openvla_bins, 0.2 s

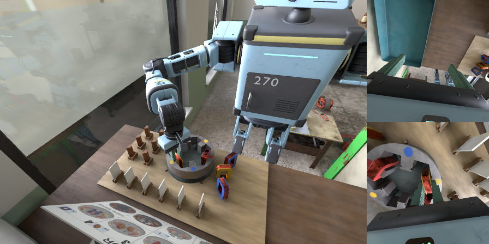R -27 137 669, 5 78 63, -80 41 -44, 19. L 568 106 215, 5 78 63, -92 -21 33, 110. Base. Camera 1474, -5 -78 -63

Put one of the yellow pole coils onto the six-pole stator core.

126 129 127 128 128 128 22 128 128 128 128 128 128 255 128 128 128
